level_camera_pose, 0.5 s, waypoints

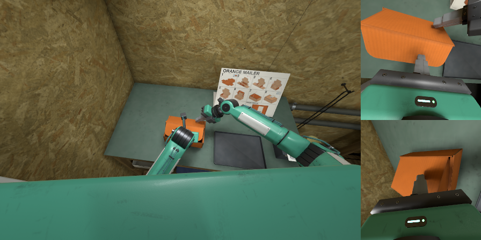R 103 703 445, -66 75 11, 73 66 -14, 0. L 44 681 335, 16 86 48, 98 -9 -17, 0. Base. Head -3 58. Camera 851, 0 85 53, 100 0 0
R526676361434575511573566486000 L511670334516586548598491483000 B500500500 E500500

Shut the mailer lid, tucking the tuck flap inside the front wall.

R526677361434575511573567486000 L511671334516586549598491483000 B499500500
